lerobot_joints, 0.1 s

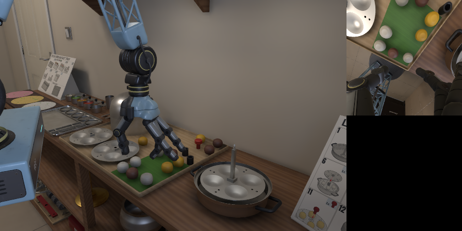R joints -29 24 -7 138 1 22 61, 438 146 945, -4 -6 -100, 77 -64 1, 70, tips 0 -53 176, 30 125 157, 0 41 178, -30 120 161. Torso joints 566. Camera 260 -597 1328, 34 88 -34, 93 -37 -1
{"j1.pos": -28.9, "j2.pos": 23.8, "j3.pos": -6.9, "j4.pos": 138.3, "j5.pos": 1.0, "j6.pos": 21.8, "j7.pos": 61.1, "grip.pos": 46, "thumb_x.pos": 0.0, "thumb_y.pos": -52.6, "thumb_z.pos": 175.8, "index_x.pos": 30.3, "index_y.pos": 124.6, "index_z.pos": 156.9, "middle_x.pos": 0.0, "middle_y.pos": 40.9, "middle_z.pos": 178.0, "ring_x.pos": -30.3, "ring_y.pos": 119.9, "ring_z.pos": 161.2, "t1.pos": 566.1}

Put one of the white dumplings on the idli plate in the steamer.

{"j1.pos": -32.8, "j2.pos": 24.5, "j3.pos": -3.6, "j4.pos": 139.1, "j5.pos": 2.2, "j6.pos": 18.4, "j7.pos": 62.0, "grip.pos": 38, "thumb_x.pos": 0.0, "thumb_y.pos": -42.0, "thumb_z.pos": 175.8, "index_x.pos": 30.3, "index_y.pos": 124.5, "index_z.pos": 157.4, "middle_x.pos": 0.0, "middle_y.pos": 38.2, "middle_z.pos": 178.0, "ring_x.pos": -30.3, "ring_y.pos": 124.3, "ring_z.pos": 156.8, "t1.pos": 566.1}
